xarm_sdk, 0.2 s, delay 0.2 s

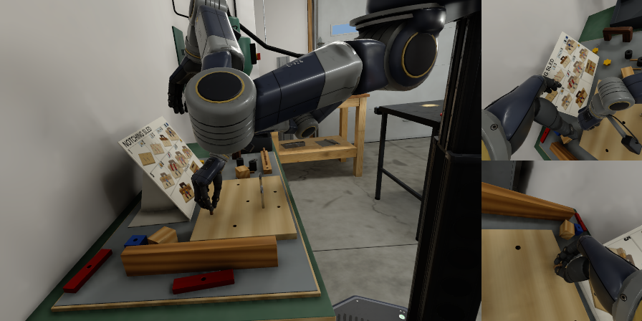R 507 180 59, 0 9 -100, 39 92 8, 0, tips 15 38 124, 24 54 126, 6 54 125, -9 41 60, -21 40 54. L 522 150 335, 0 0 -100, -94 34 0, 96, tips 15 12 123, 21 -106 124, 4 -106 125, -13 -107 122, -28 -104 102. Base. Camera 131 722 417, 41 -85 -33, -91 -40 -11
right.set_servo_cartesian([507.3, 180.4, 59.0, 175.4, -2.1, 157.2])
right.set_gripper_position(3)
right.move_thumb(14.9, 38.3, 124.4)
right.move_index(24.0, 53.6, 125.9)
right.move_middle(5.7, 53.6, 125.0)
right.move_ring(-9.5, 41.0, 60.2)
right.move_little(-21.5, 40.2, 54.5)
left.set_servo_cartesian([522.3, 149.9, 335.5, -180.0, 0.0, -109.9])
left.set_gripper_position(850)
left.move_thumb(15.1, 12.0, 123.1)
left.move_index(21.1, -105.7, 124.2)
left.move_middle(4.0, -106.2, 125.3)
left.move_ring(-12.5, -106.9, 121.5)
left.move_little(-28.1, -104.4, 102.2)
base.move(0.0, 0.0, 0.0)

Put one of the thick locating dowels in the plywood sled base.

right.set_servo_cartesian([507.8, 180.2, 57.3, 175.5, -2.1, 157.2])
right.set_gripper_position(0)
right.move_thumb(16.1, 44.8, 122.5)
right.move_index(22.8, 50.5, 124.3)
right.move_middle(5.7, 51.0, 123.9)
right.move_ring(-9.6, 40.6, 60.4)
right.move_little(-20.8, 39.7, 55.0)
left.set_servo_cartesian([522.3, 149.8, 335.5, -180.0, 0.0, -109.9])
